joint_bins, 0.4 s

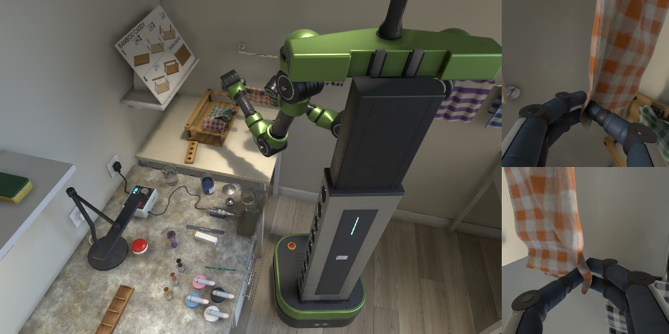R joints -57 34 74 -28 -98 67, 569 219 252, 90 -25 -36, 35 -10 93, 0, tips 0 -9 144, 12 9 146, -12 8 145. L joints 33 13 107 22 -99 -41, 624 414 252, 90 -25 -36, -34 10 -93, 0, tips 0 7 144, 12 -7 146, -12 -6 146. Torso joints 678. Base. Camera -855 403 1219, 68 -2 -73, -2 -100 0

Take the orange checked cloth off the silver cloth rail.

140 134 105 148 141 123 1 128 128 128 128 128 128 128 128 128 116 138 101 112 134 132 1 128 128 128 128 128 128 128 128 128 128 128 128 128
